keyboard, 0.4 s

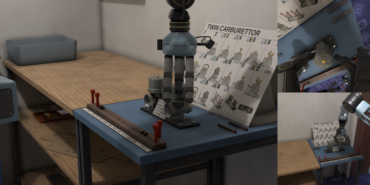R 112 329 1347, -2 100 -1, -10 -1 -99, 65, tips 0 -45 172, 30 109 169, 0 43 174, -30 106 170. Base. Camera 1232, -1 24 97, 100 3 0

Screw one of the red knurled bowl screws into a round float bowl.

> r11 s1 x1 index 0 11 -8 middle 0 0 -2 ring 0 9 -8
